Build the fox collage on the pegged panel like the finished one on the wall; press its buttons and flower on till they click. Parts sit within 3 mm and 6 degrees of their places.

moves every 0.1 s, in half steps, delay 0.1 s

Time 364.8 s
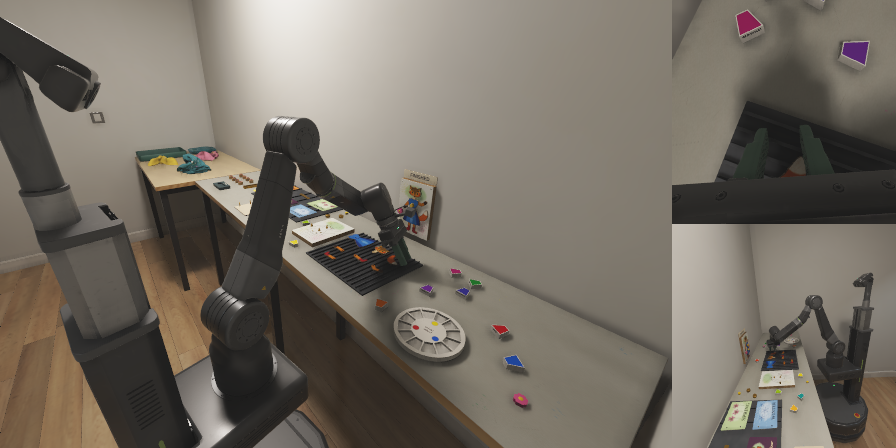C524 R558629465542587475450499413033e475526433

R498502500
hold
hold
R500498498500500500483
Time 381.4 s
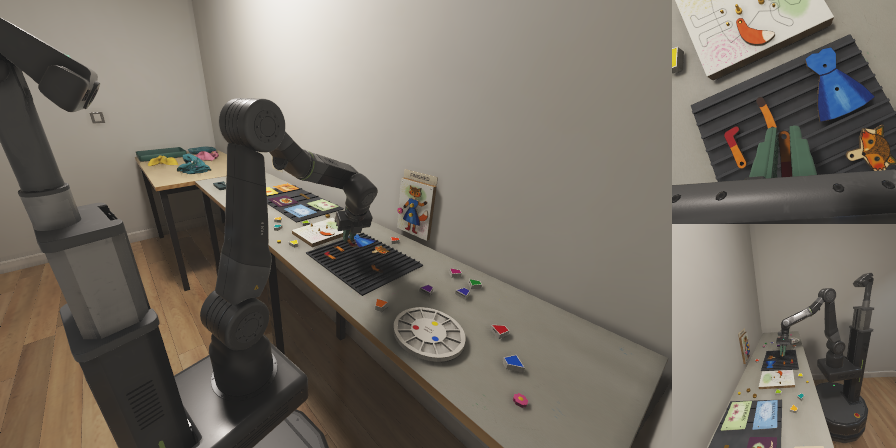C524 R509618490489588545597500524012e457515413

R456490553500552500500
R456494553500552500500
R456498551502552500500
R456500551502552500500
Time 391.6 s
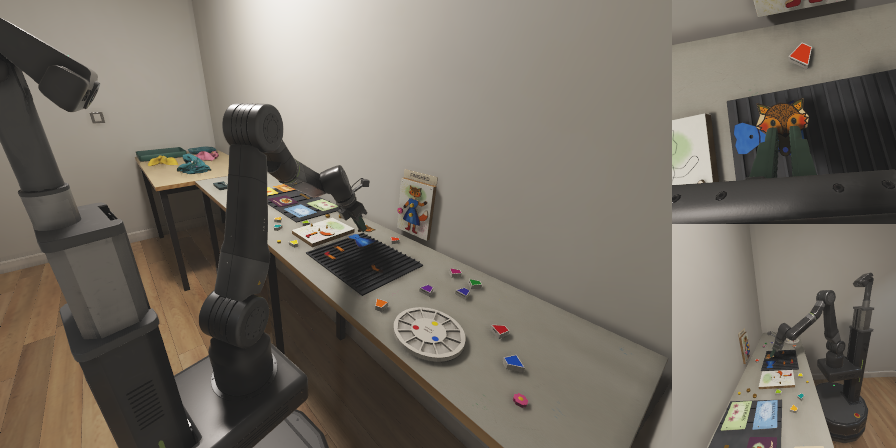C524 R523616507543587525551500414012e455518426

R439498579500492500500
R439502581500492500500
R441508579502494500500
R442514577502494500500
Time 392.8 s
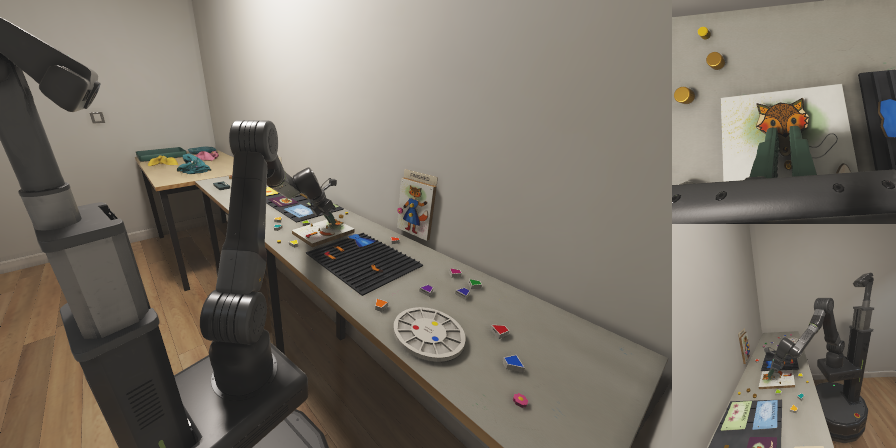C524 R497626542540587529559500419012e449529450

R500498498
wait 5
R501498496
hold
hold
hold
R500500498
R500504498
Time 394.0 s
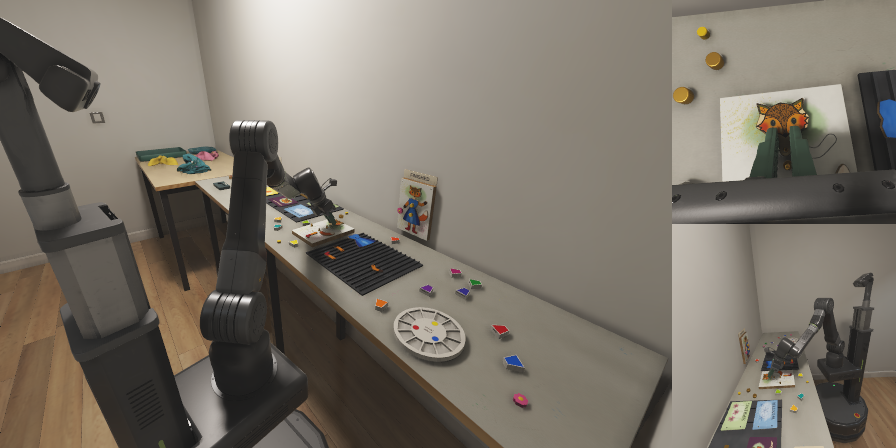C524 R498626542540587529559500419012e449529450

R501506496
R501506496
R500504498
R498504498
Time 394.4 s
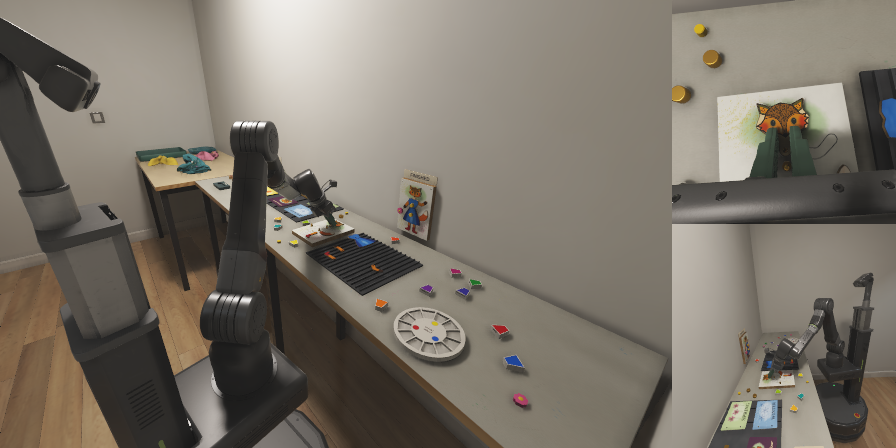C524 R498628542540587529559500419012e449529450

R498502498
R500500498
hold
hold
hold
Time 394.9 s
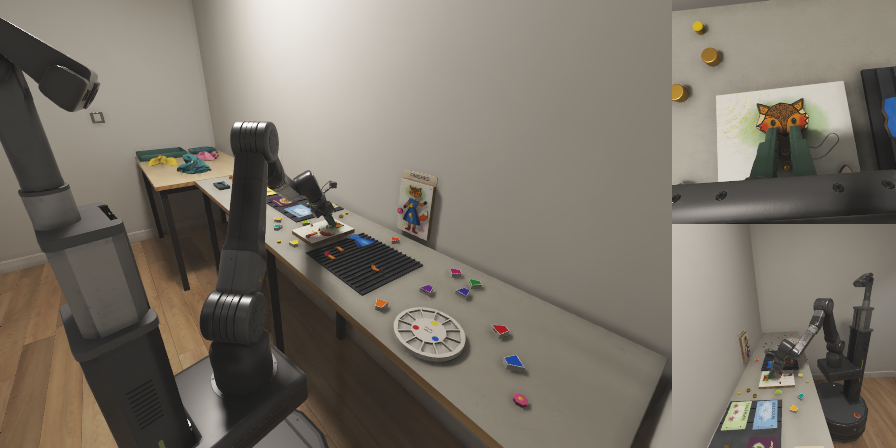C524 R497629542540587529559500419012e449529451

R500500498500500502510
R500500498500500502507
R500500498500500500500
hold
hold
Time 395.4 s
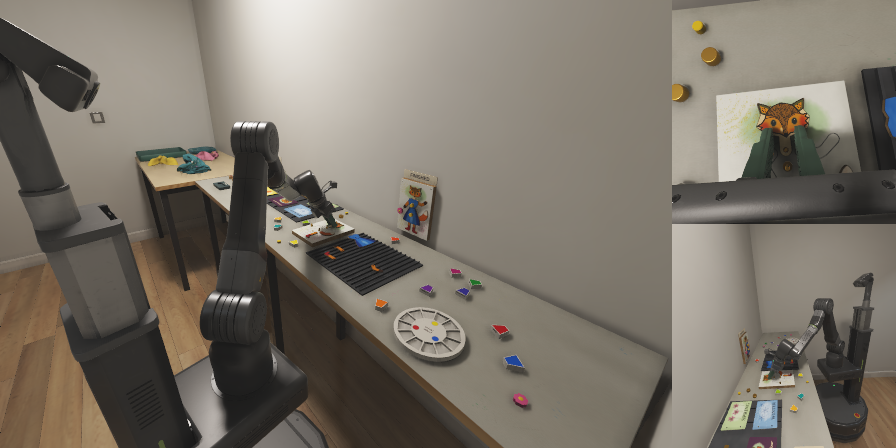C524 R497629542540587529559500419020e449529451

hold
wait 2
R500494498
R500486498
R500468490
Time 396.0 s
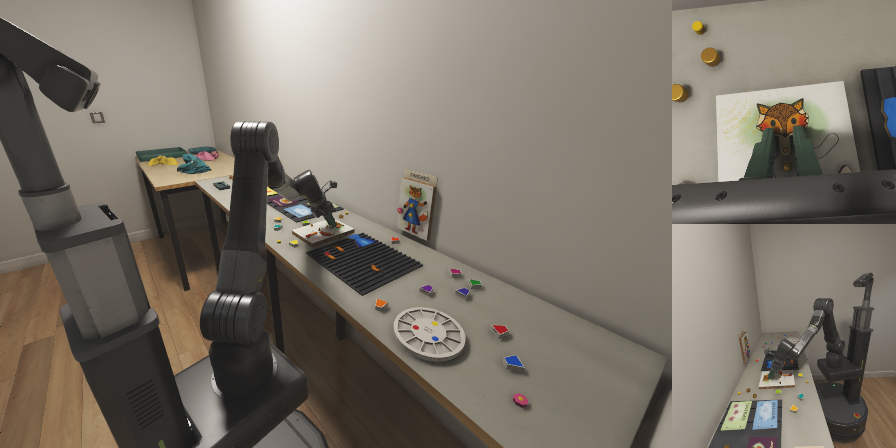C524 R498628542540587529559500419019e449529451

R500452478500498500540
R499446447500496500540
R499450416500496502540
R498462398500496502540
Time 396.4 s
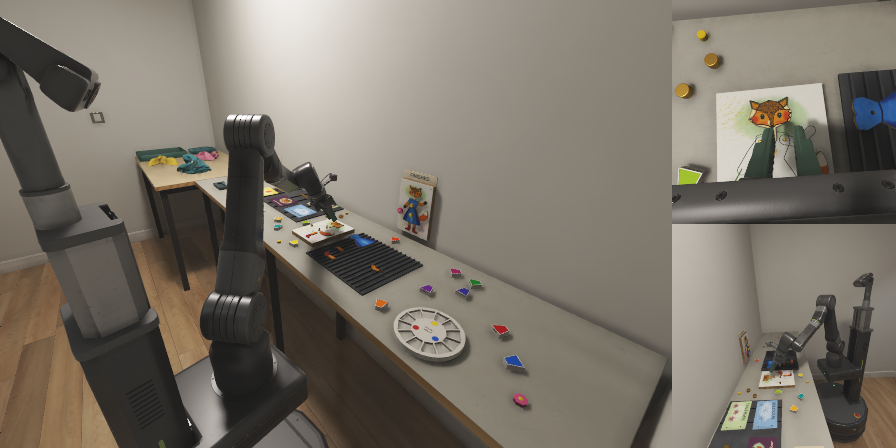C524 R497619533539587530560500420019e448525443

R499476392498494502540
R499488390498494502539
R497496390498496502500
R497504390498496502500
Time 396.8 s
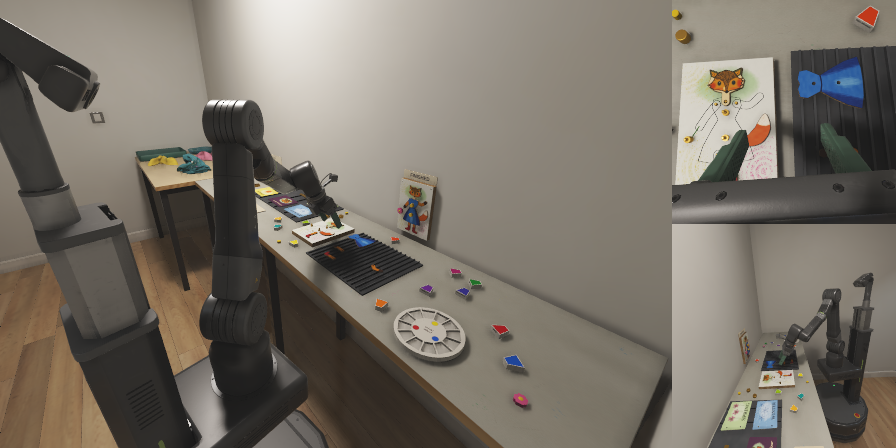C524 R497614510537588531564501423076e446516422

R499512392498494502500
R497524400498494502500
R497536414
R498540441498498500500
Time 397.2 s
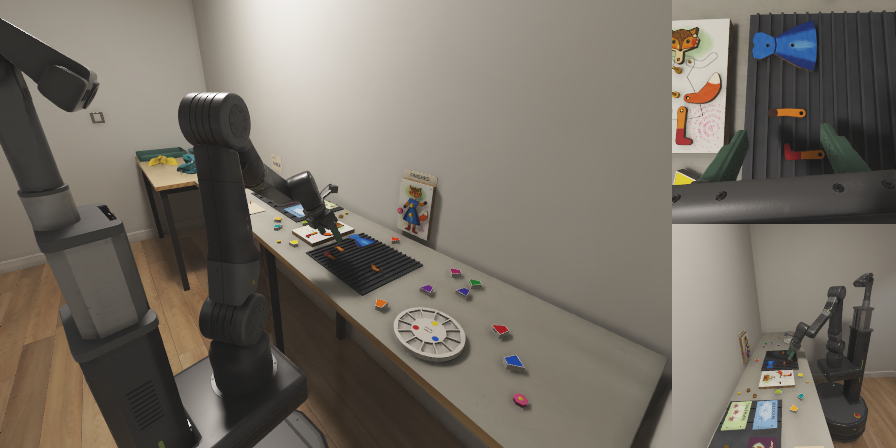C524 R496618487534589531567500426076e444513404

R500536467
R500522488
R500510498
hold
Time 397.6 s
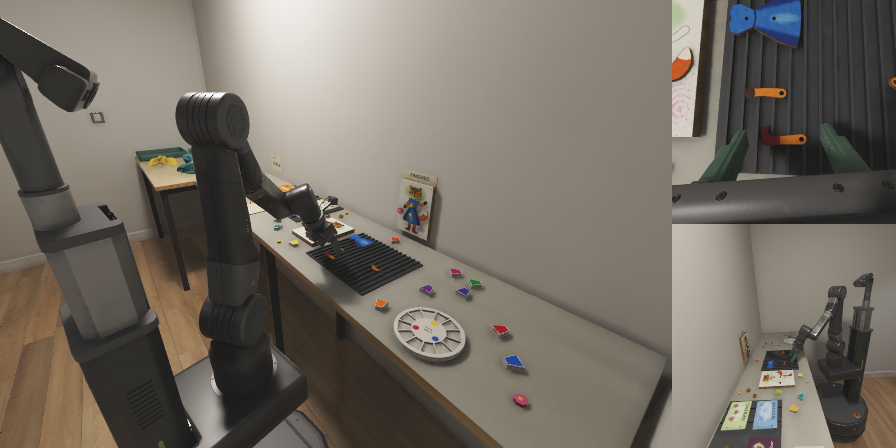C524 R496624481534589531567500426076e443512402

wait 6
R500500500
hold
R500500500
R500500500
hold
R500500500
R500508500
R500518500500498500490
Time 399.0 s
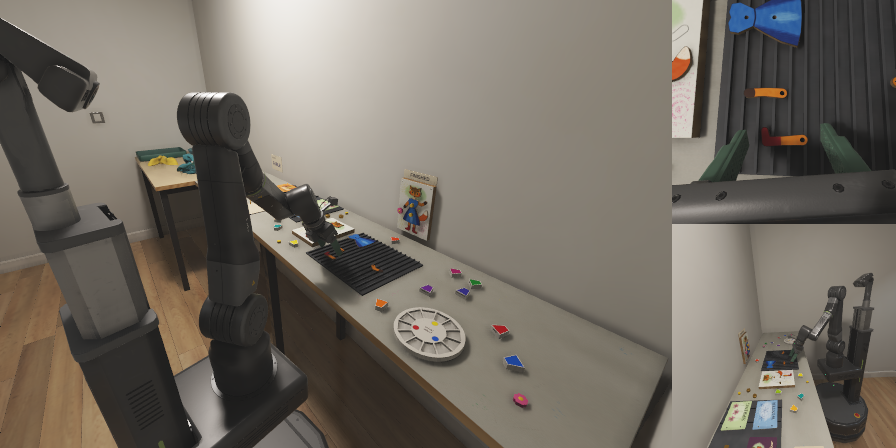C524 R496625481534589531567500426076e444513403

R500520500
R500518500
R500514500
R500508500
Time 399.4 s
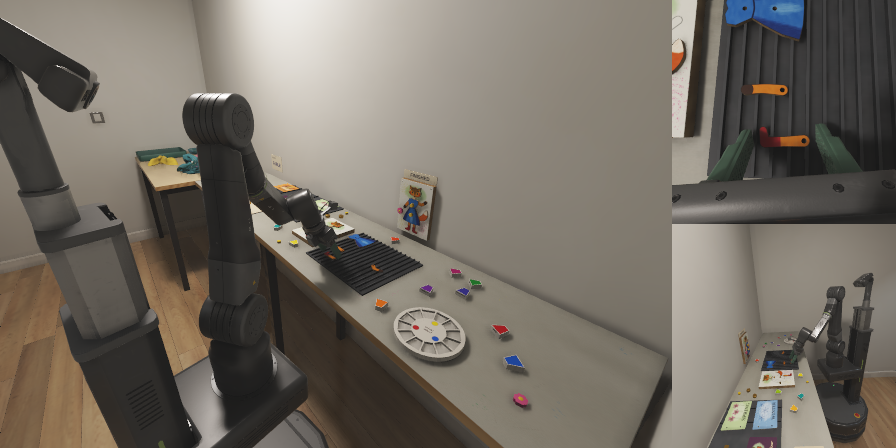C524 R496629481534589531568500427066e445513406

hold
hold
R500498498502500500483
hold
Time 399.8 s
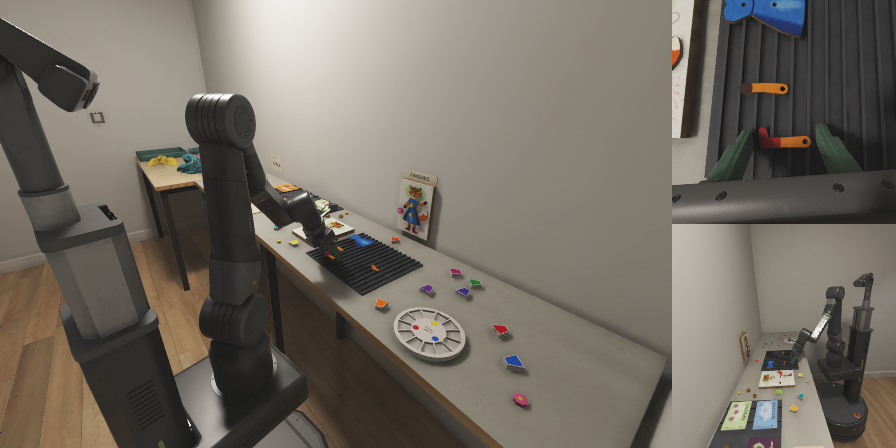C524 R496630481534589531568500427066e445513407

R500500500
hold
hold
hold
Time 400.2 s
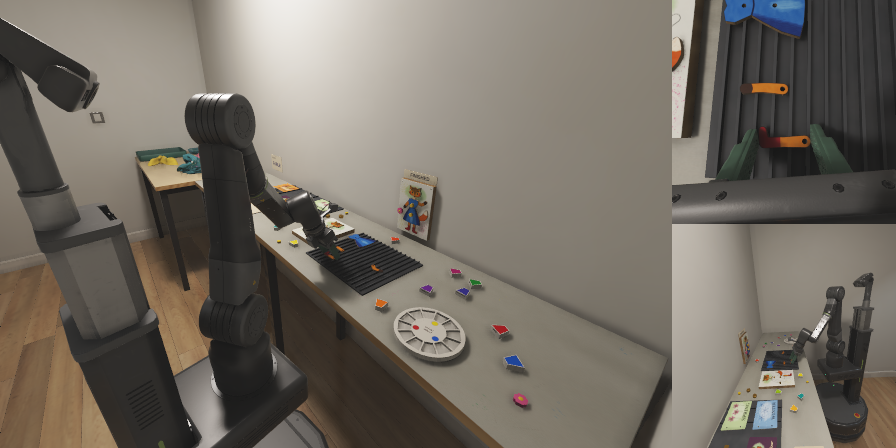C524 R496630481534588532568500426054e445513407

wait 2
R500496500
R500488500
R499472504500494500500
R494456513500486500500
R482450535500466500500
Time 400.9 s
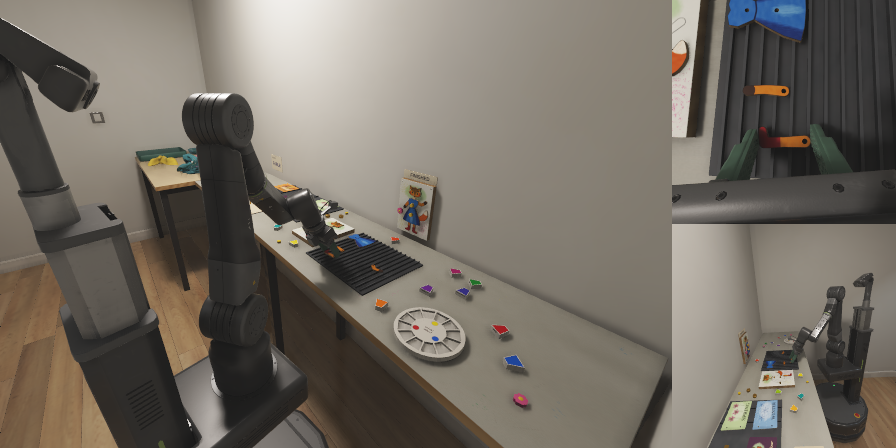C524 R496627482533588532569500428054e444513404

R471454558500448500500
R466466567498440500500
R463478569498438500500
R464486567500438502500
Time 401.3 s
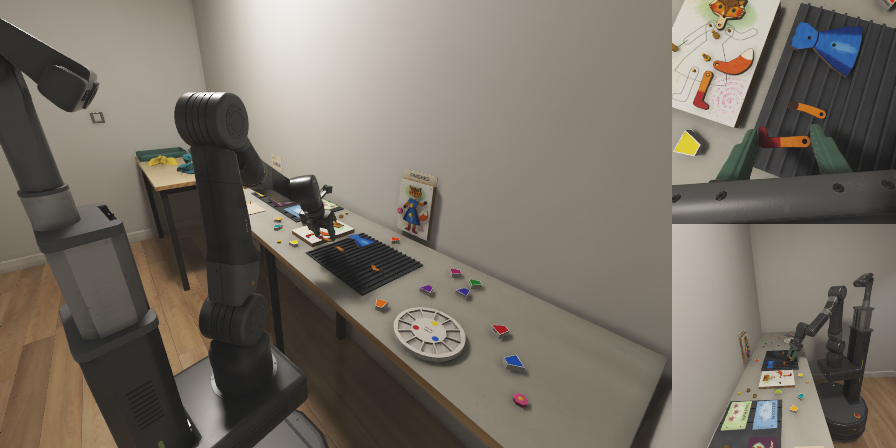C524 R491617493521589541589500455054e443512402

R466492565502436502500
R466498565502436500500
R464502565500438500500
R464508565500438500500
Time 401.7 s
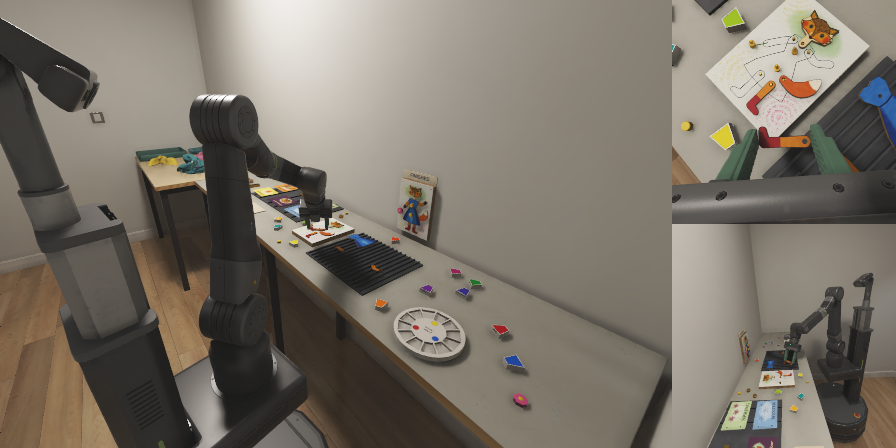C524 R483616508499589546600500502054e446514411

R466514563500438500500
R467524559500442500500
R470532554502446500500
R477536537502460500500
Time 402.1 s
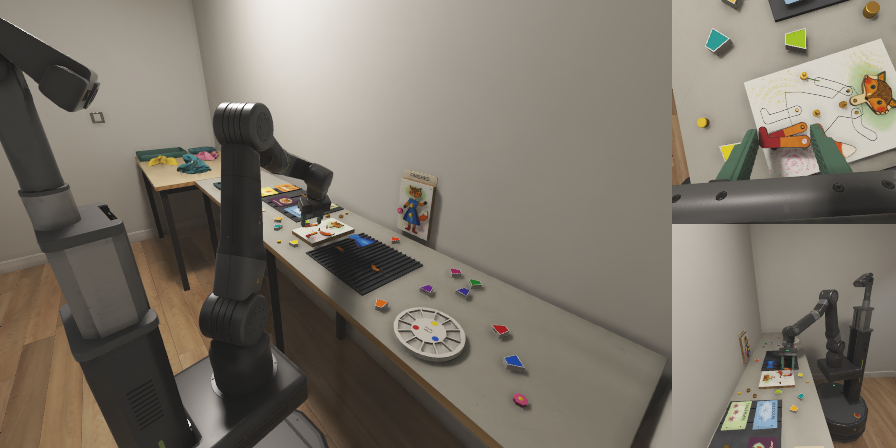C524 R475619522479589540589500546054e451518427

R489534518502474500500
R495520505500488500500
R498508500
hold
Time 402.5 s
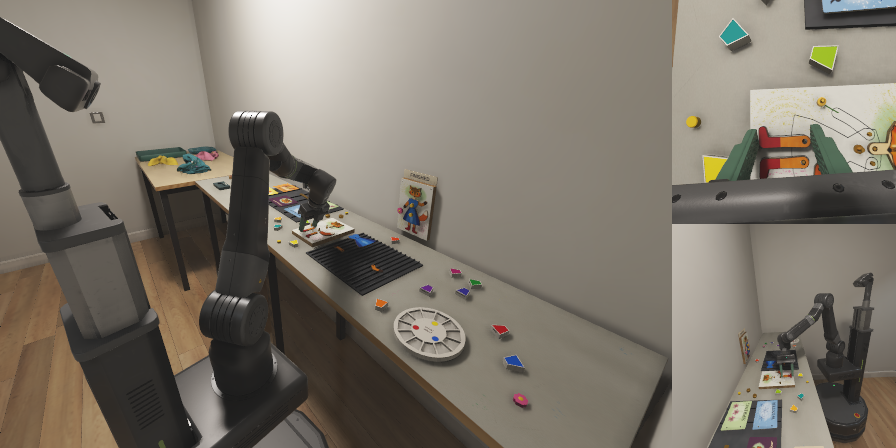C524 R472626528470589535576501564054e454523438

hold
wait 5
R501498496
hold
hold
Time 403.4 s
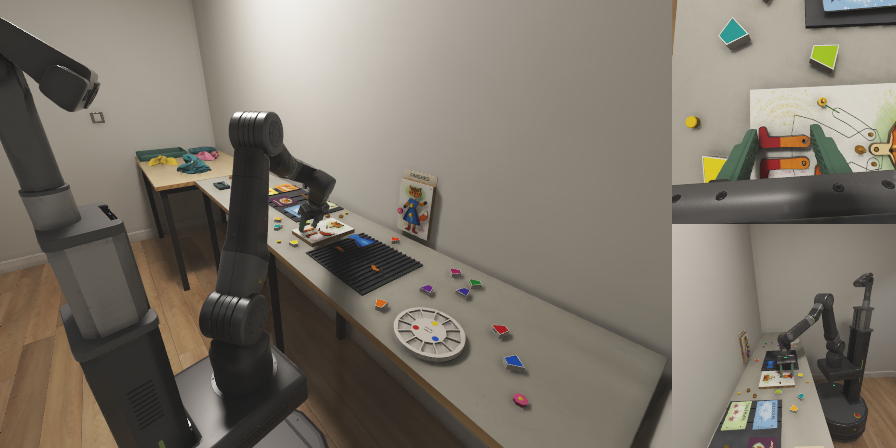C524 R472626528470589535577500564054e454523438

hold
R498500498502498500500
R496504499
R498506500502500502500
R498506498
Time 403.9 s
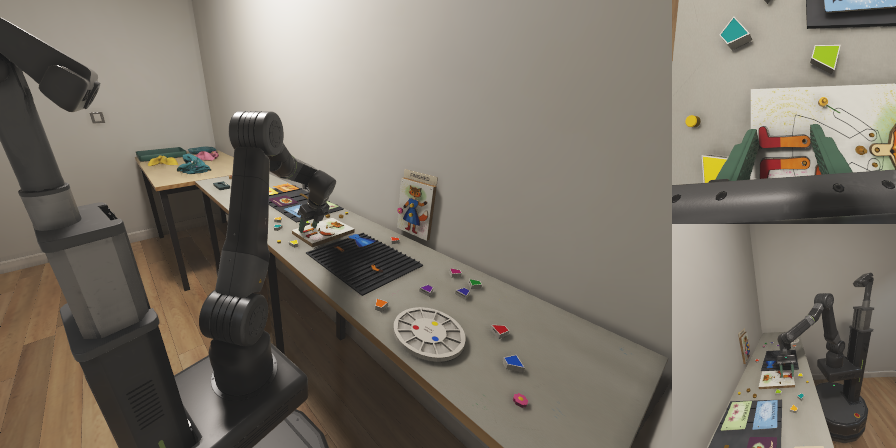C524 R472627528470588535576500565054e454523438

R501506496
R500504498
R500502498
hold
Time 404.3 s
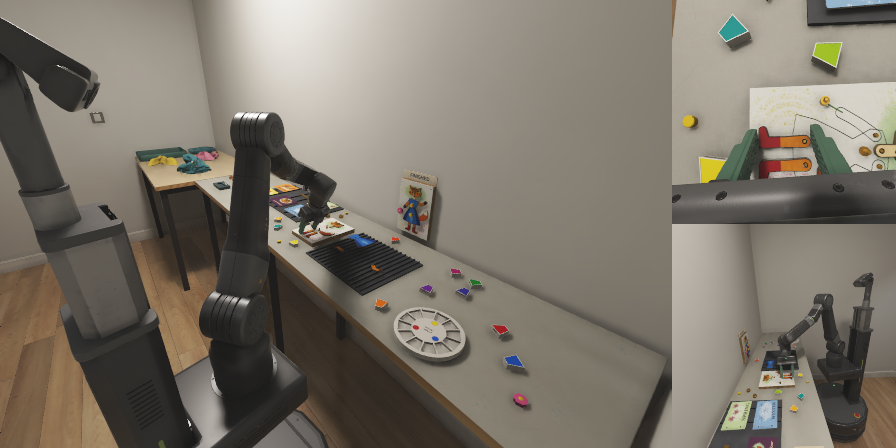C524 R471628528469588536576501565054e454523438

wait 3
R500500498500500500510
R500500498500500500507
hold
hold
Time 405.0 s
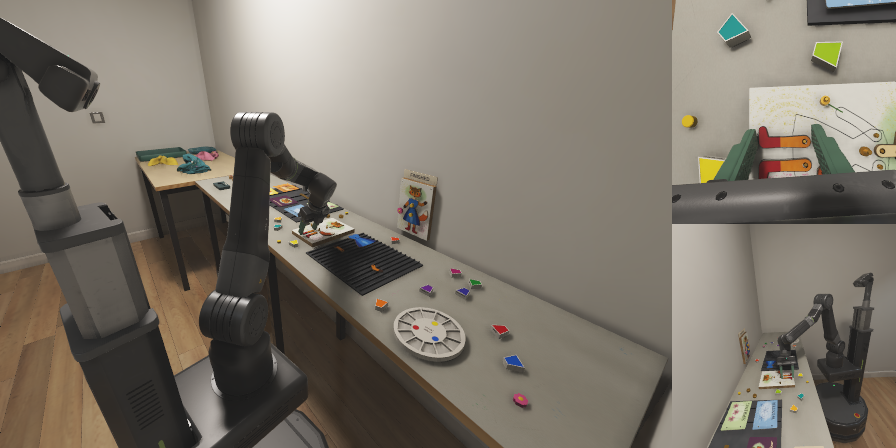C524 R472629528469588536576501565064e455523439

R498498498
hold
hold
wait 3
R500494498
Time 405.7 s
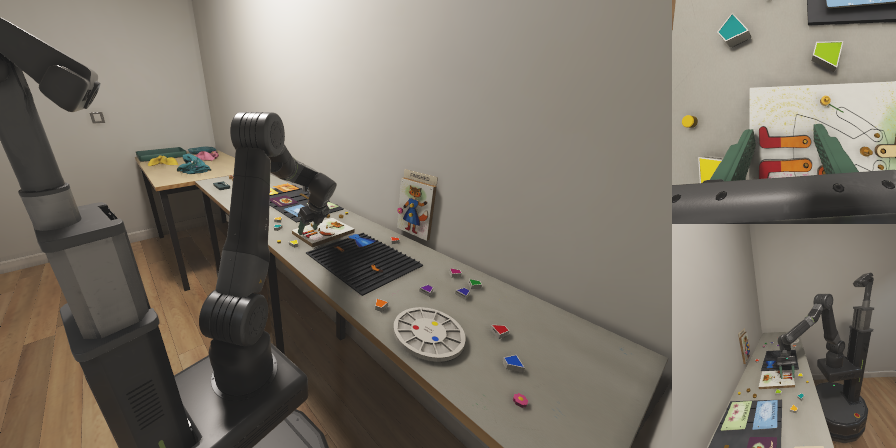C524 R471629528469588536576501565061e454523439

R500488498
R503474494
R511460486500502500471
R531454465500508500500
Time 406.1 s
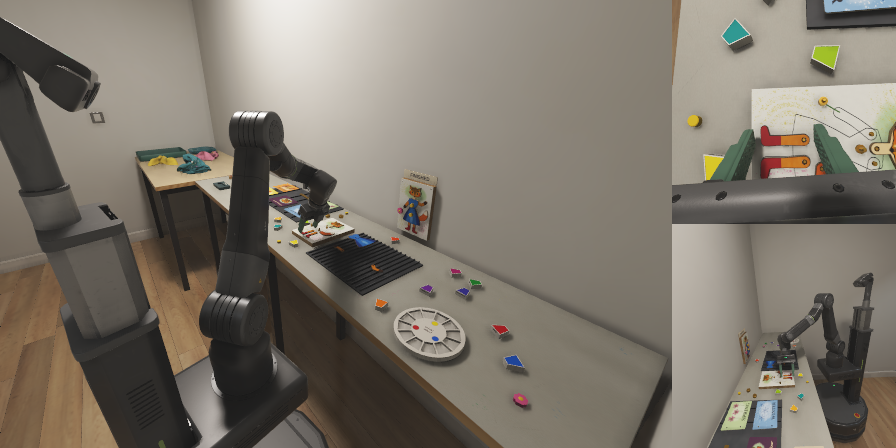C524 R472625527469588536576501565061e454523437

R549456444500514500500
R559464431500516500500
R564474428500518500500
R566482426500520500500
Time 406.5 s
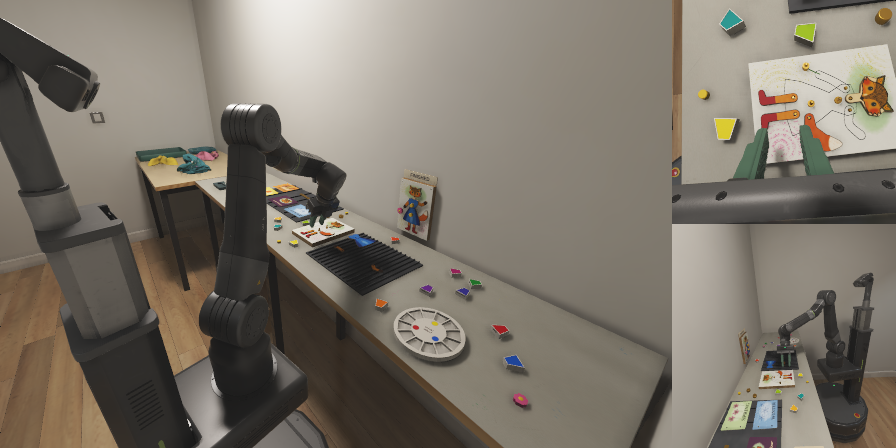C524 R483616515473588539583501556032e454518426

R566488426500520498500
R566492426500520498500
R564494426500520500500
R564498426500522500500
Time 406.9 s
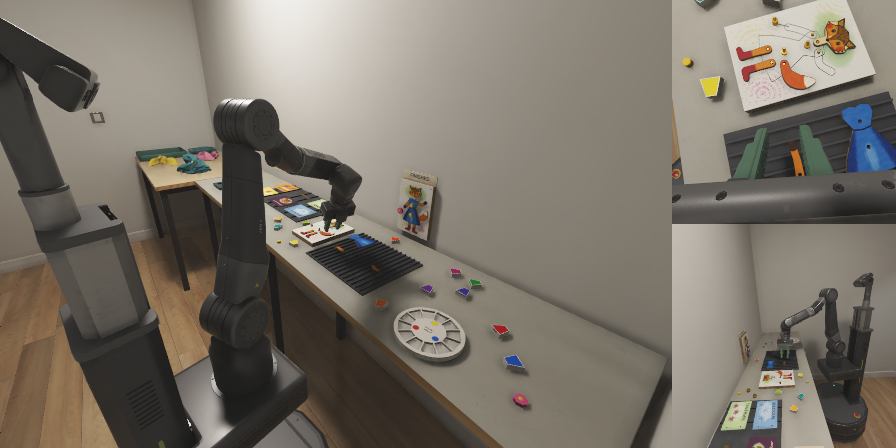C524 R498614499480588543591500542032e455515415

R566500426500522500500
R566504426500520500500
R566508426498520500500
R566512426498520500500
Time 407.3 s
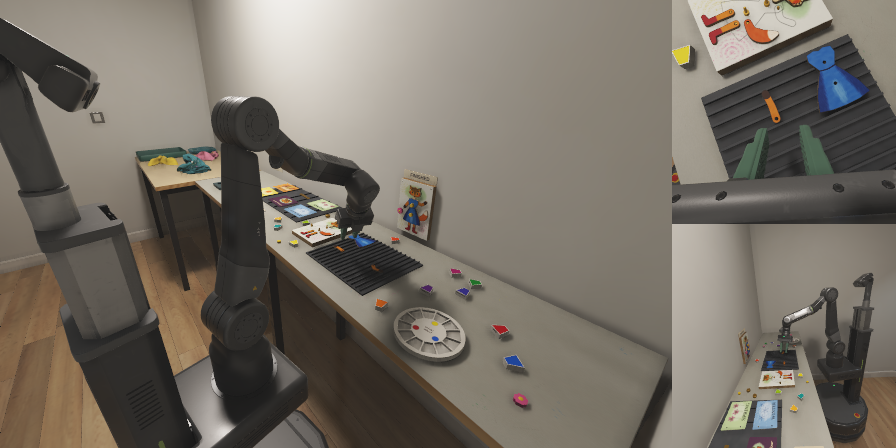C524 R513615482486588546596501527032e456514409

R564516428500520498500
R559524433500518498500
R551530442500514500500
R536534460498510500500
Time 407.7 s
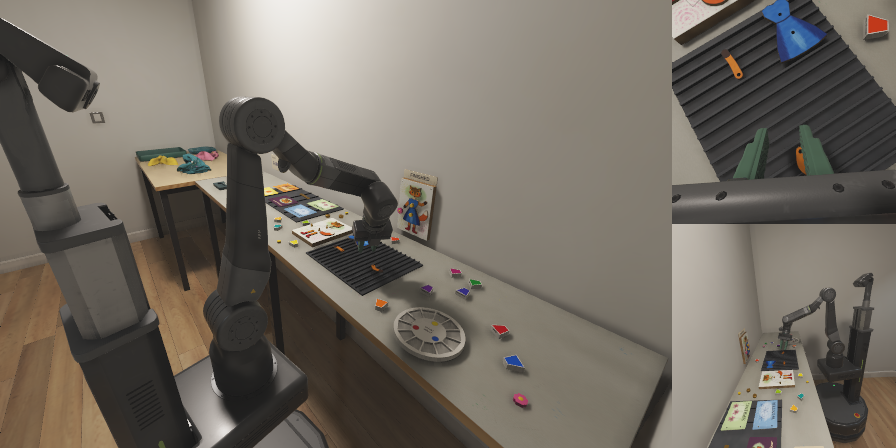C524 R526619467493587548599500513032e459515406

R520530477498506500500
R508518489
R503508496
R498502500500500498500
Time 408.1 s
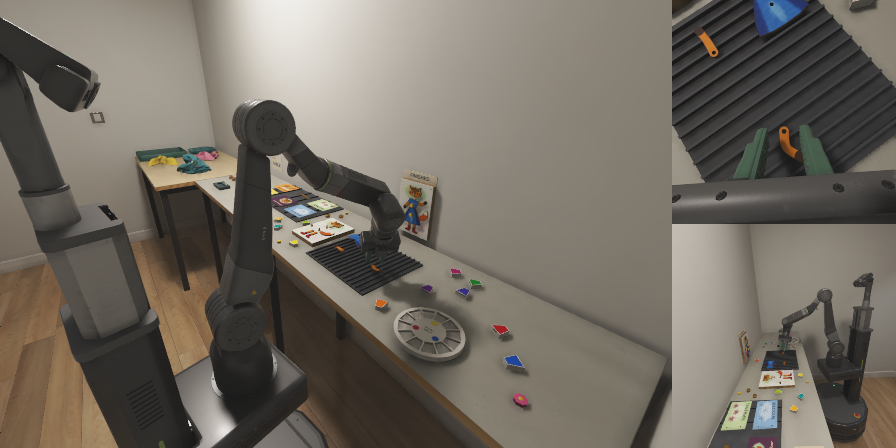C524 R531625462495588548600501510032e465516407

hold
hold
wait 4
R498500502
hold
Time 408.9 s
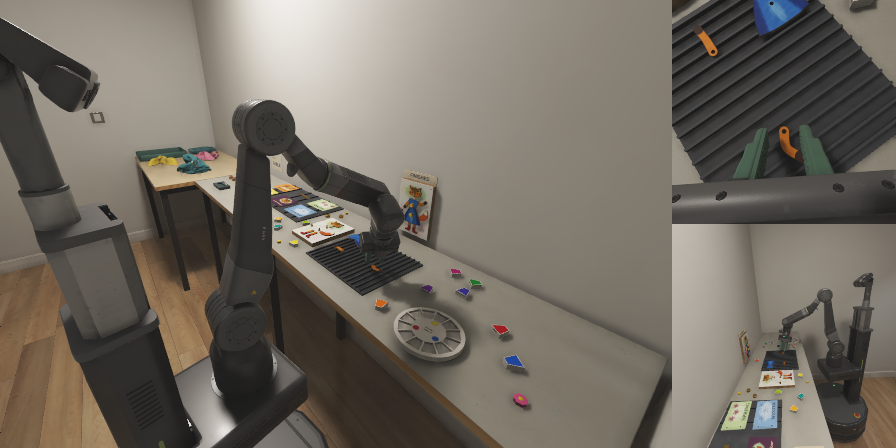C524 R531625462495588548600500510032e465516407

hold
hold
R498506500
R498516502500502500490
R500520502
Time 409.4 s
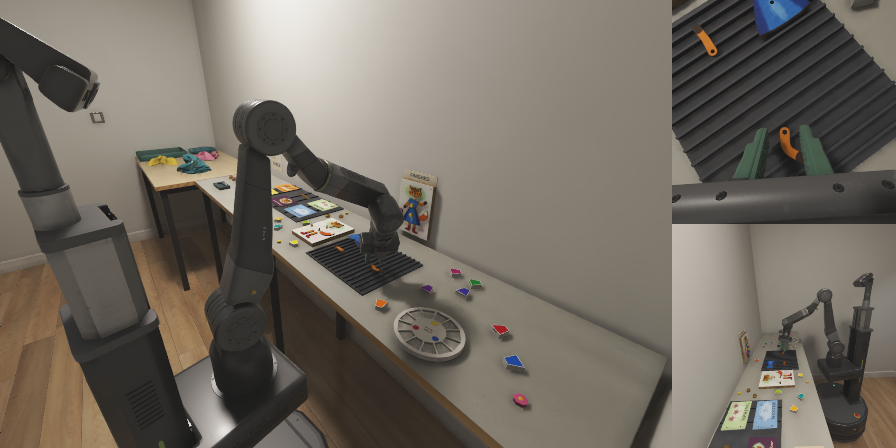C524 R530626463495588548600500509032e465516408

R500518502
R498512500
R498506500
hold
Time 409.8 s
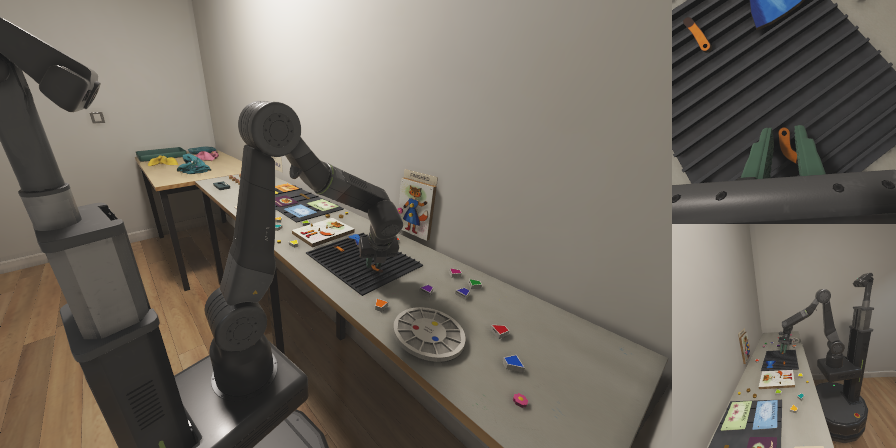C524 R530630463496588548600500509022e467517409

hold
R498500500500500500486
hold
hold
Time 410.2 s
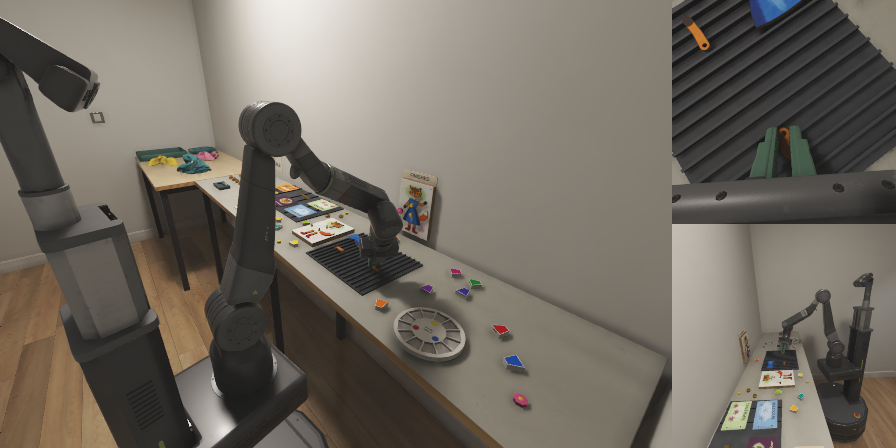C524 R530630463496588548600500509012e467517409

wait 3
R500494500
R500488500
R497472506
R491458517500498500500
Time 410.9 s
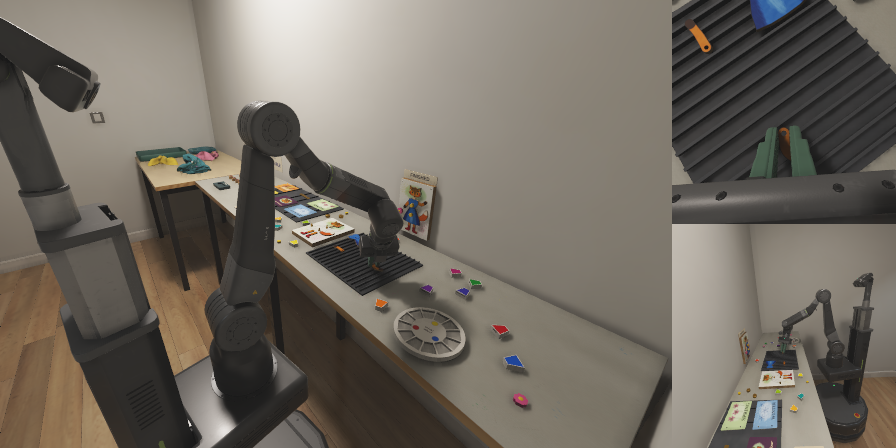C524 R530628463496588548600500509012e467516409

R476454542500496500500
R465456569500494500500
R459464584500490500500
R458476588500490500500
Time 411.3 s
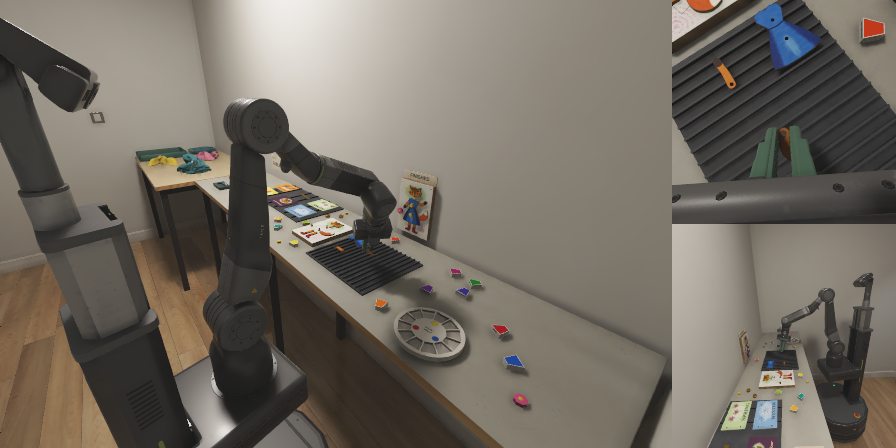C524 R525618475494588547599500513012e461515408

R457484592502490500500
R455490592502490500500
R455494592502490500500
R455496592502490500500
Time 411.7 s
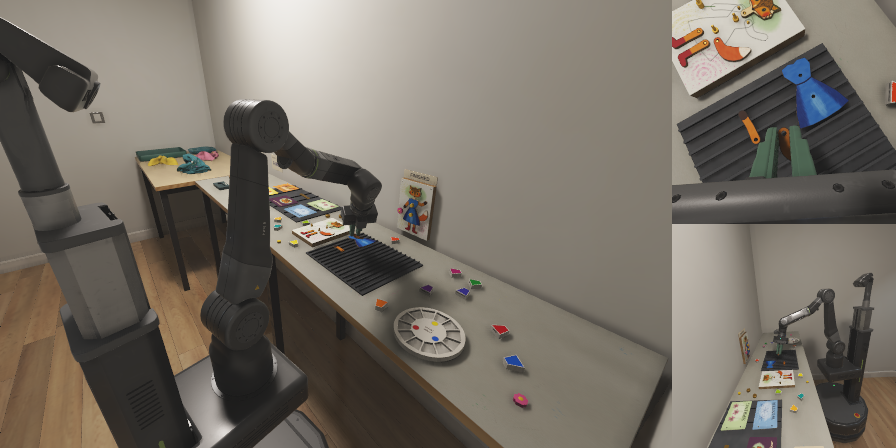C524 R515615495490588547598500520012e460516415

R455500592500490500500
R456504590500490500500
R456510590502490500500
R458516588502490500500
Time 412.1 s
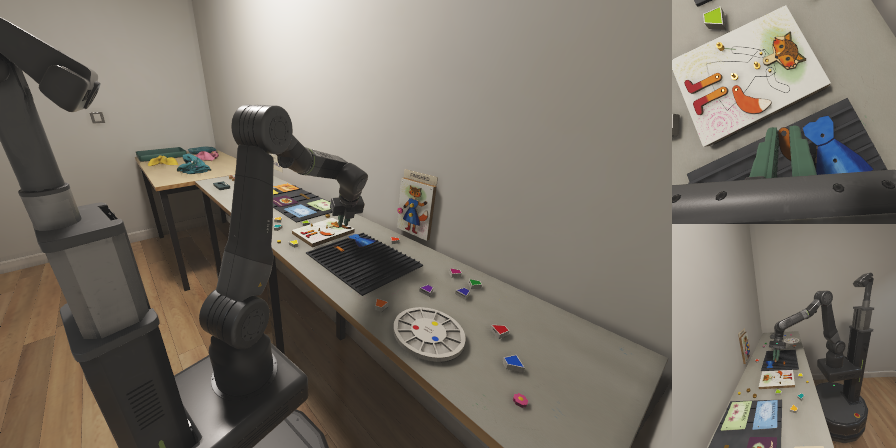C524 R506616516487588545596500528012e460519425

R461524582502492500500
R465530573502492500500
R475532548
R486530524500498500500
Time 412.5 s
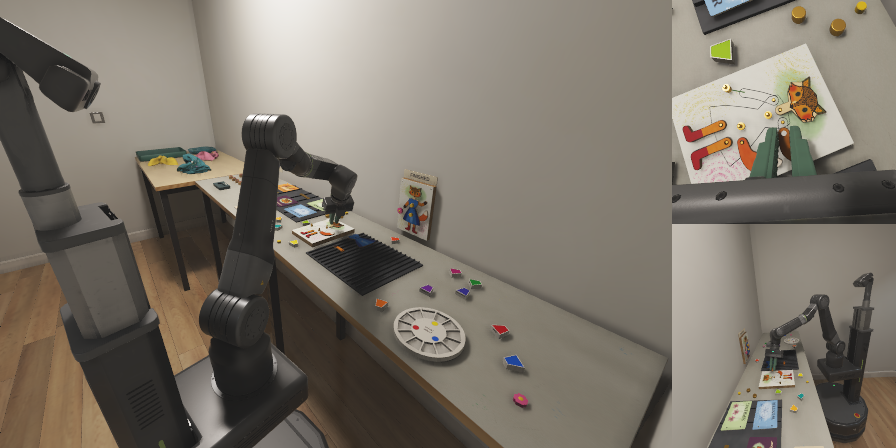C524 R497622533483588545594500534012e461524438

R494518509
R498506502
hold
hold
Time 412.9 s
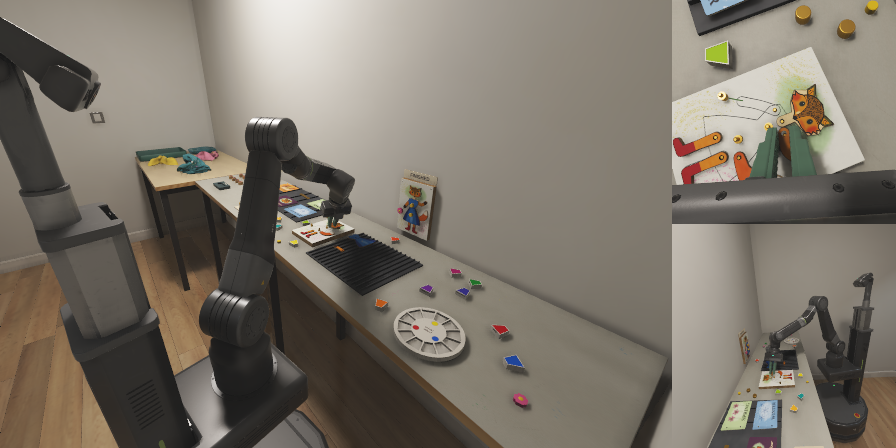C524 R496626536483588545594500534012e462526442

hold
R500500498
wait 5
R501498496
hold
hold
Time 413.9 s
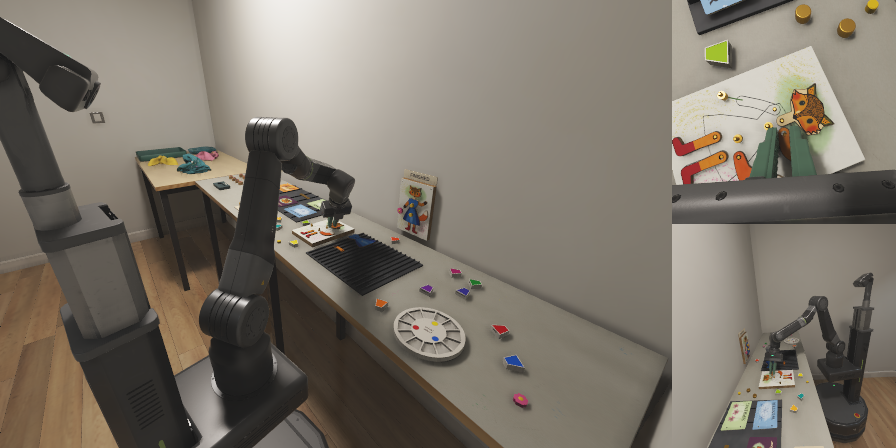C524 R496626535483588545594500534012e462526442

hold
R500500498502500500500
R500504498
R498506498
R498506498
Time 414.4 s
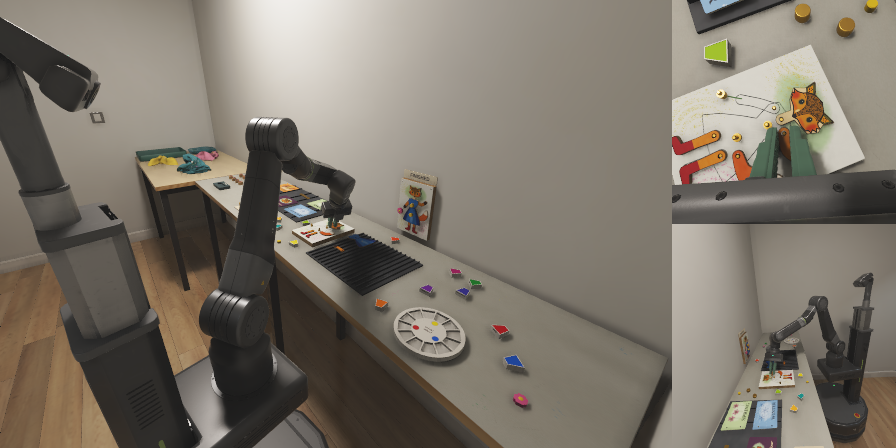C524 R496627535483588545594500534012e462526442

R500506498
R500504498
R498502498
R498500498
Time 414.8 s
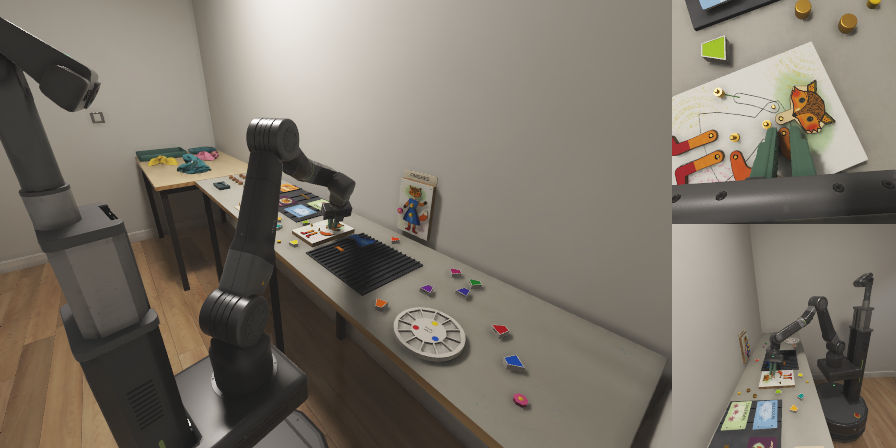C524 R496628535483588545594500534012e462527443

hold
R500500498
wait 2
R500498498500498500510
R500498498500498500503
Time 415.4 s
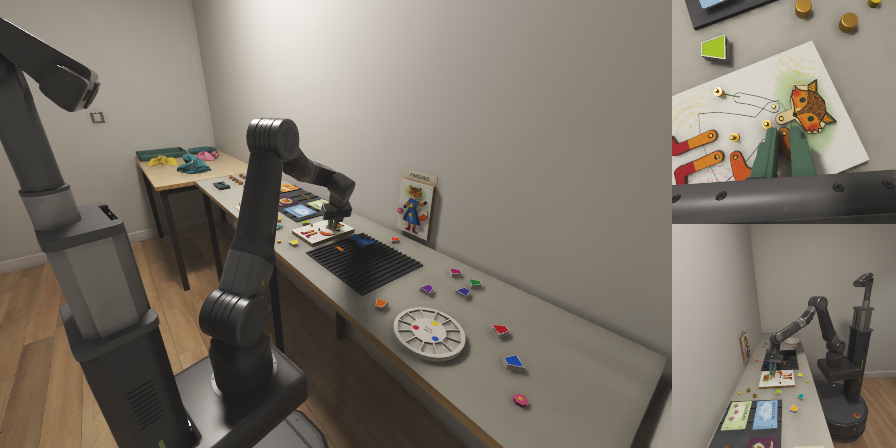C524 R496629535483588545594500534012e462527443

hold
hold
hold
hold
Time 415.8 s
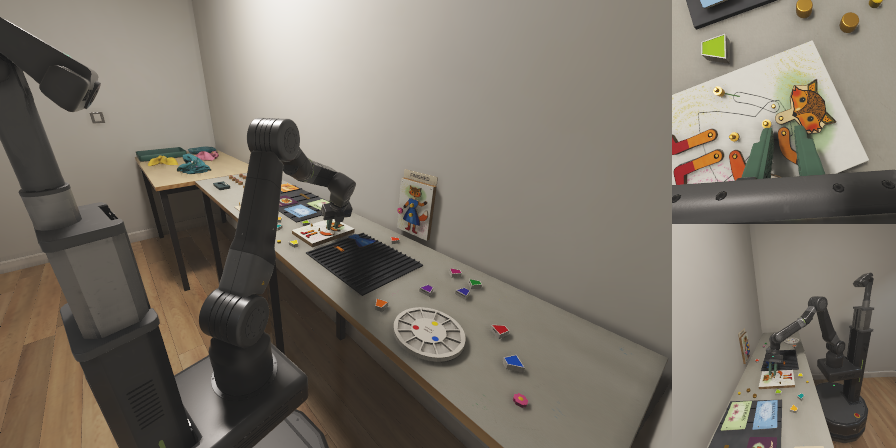C524 R496629535483588545594500535015e462527443

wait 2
R498494498
R498488498
R501472496
R502456486502498500517
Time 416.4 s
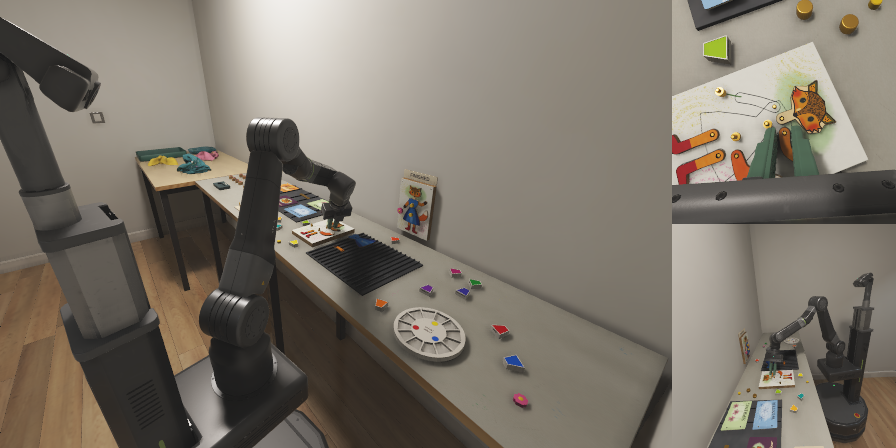C524 R496628535483588545594500535015e462527442

R505446460502494500500
R510444433500490500500
R515458413500486500500
R515478403500484500500
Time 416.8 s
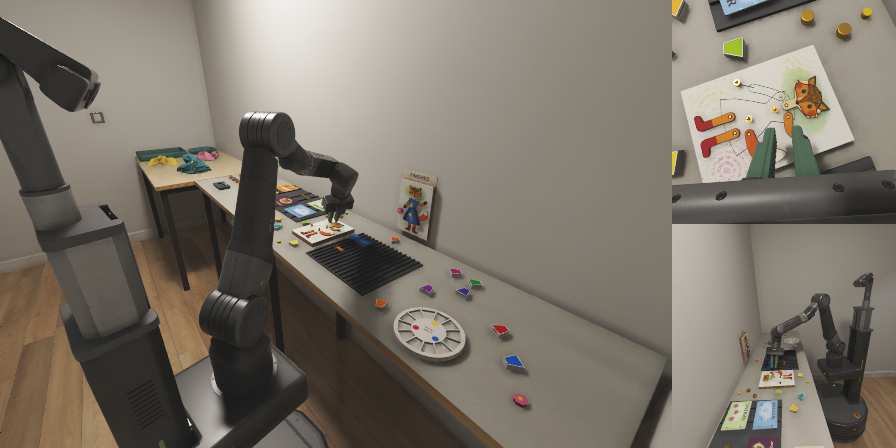C524 R498617527481587545592500539026e460522433

R516494401500484500500
R516506401500486500500
R514524411500486500500
R511538425498488500500
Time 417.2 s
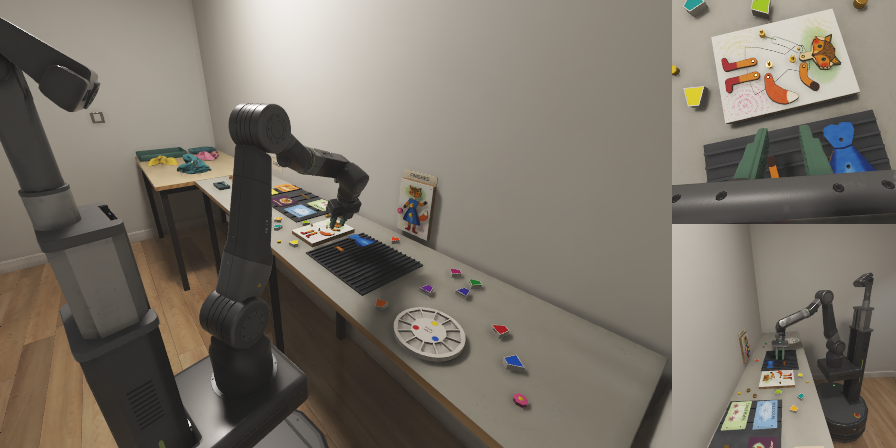C524 R501615506476587543587500549032e460518421

R507542450498492500500
R503536474
R500524490500498500500
hold
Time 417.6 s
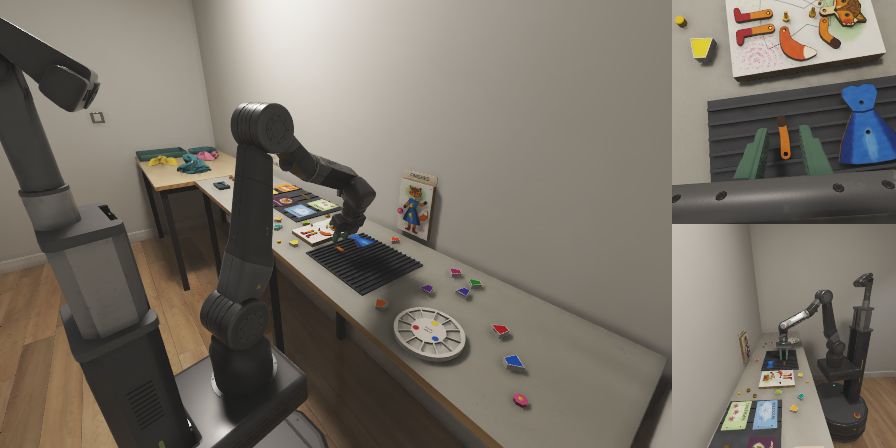C524 R503623494473587541584500555032e462518420

hold
hold
R500500500
hold
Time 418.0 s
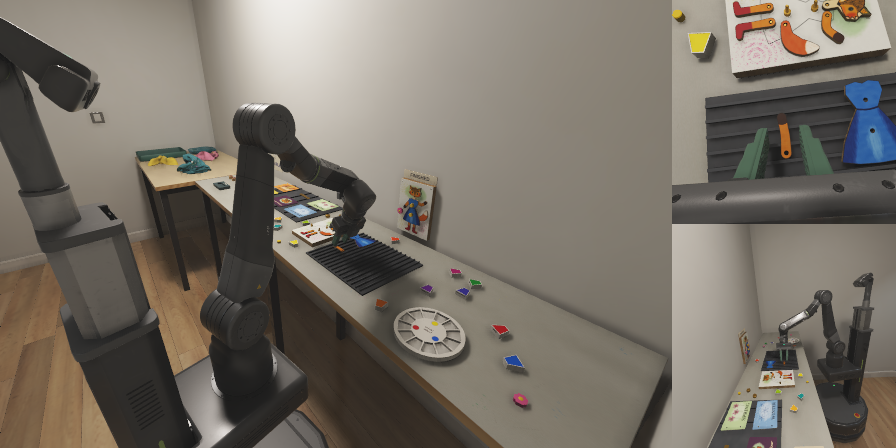C524 R503625494473587541583500555032e462518420

hold
hold
R498508500
R498516500498500500491
R498520500
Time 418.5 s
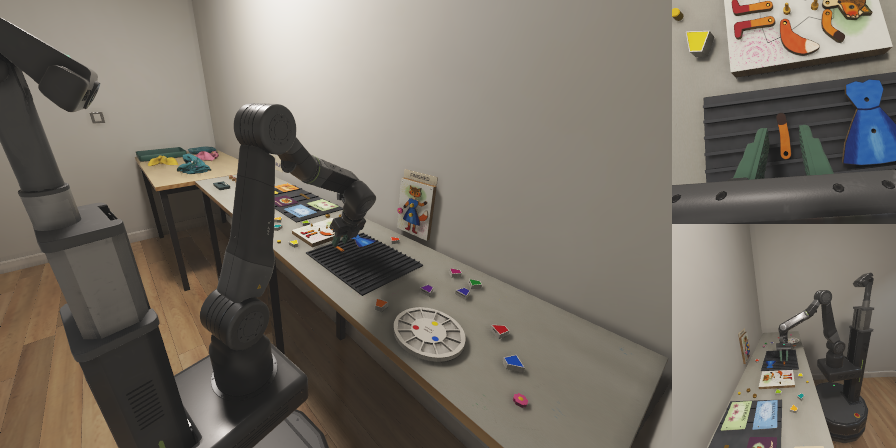C524 R503626494473587541583500555032e463518421

R498518500
R498512500
R498506500
hold
